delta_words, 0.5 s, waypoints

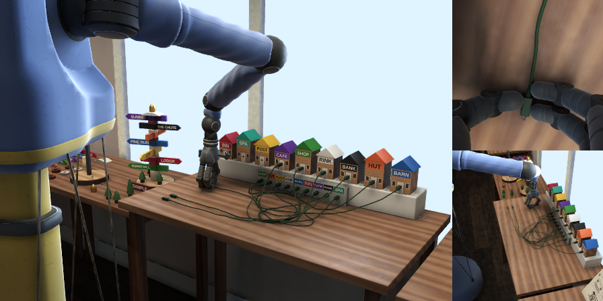R -71 645 1933, -4 100 2, -39 0 -92, 8, tips 0 -17 159, 15 13 160, -15 14 161. Base. Camera 649, 0 25 97, 100 0 0

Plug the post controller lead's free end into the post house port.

R right 0 close 8t500516491i500487494m500485493 B500500500
